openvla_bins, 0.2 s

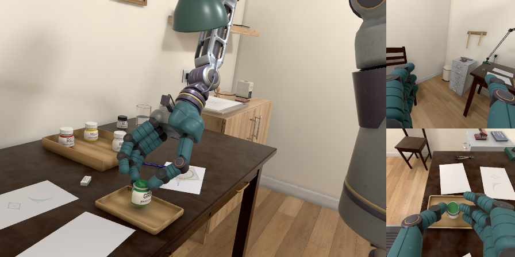R -119 126 846, -44 80 -41, -86 -25 44, 33, tips 0 -25 233, 37 49 234, 0 36 232, -37 49 234. L 297 227 244, -98 0 -19, -17 -40 90, 202, tips 0 120 232, 37 -117 234, 0 -117 234, -37 -117 234. Camera 460, 12 -95 -27

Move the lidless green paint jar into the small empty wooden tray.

128 131 129 128 128 128 22 128 128 128 128 128 128 128 128 128 128 128 128 128 128 128 128 128 128 255 128 128 128 128 128 128 128 128 128 128 128 128
